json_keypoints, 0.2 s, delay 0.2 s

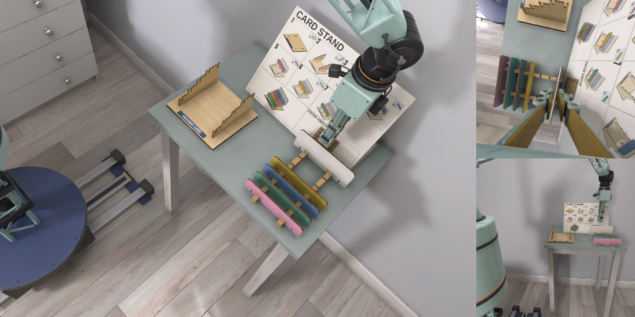R 734 -686 147, -1 3 -100, 100 6 -1, 14. Base. Camera 86 -821 947, 44 26 -86, 69 -71 14
{"arm": {"points": [735.3, -689.6, 266.5, 716.9, -687.5, 146.8, 750.8, -685.4, 146.4]}, "base": [0.0, 0.0, 0.000]}

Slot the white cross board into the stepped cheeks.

{"arm": {"points": [737.9, -705.6, 243.0, 721.3, -705.2, 122.9, 755.3, -705.3, 123.0]}, "base": [0.0, -0.1, 0.000]}
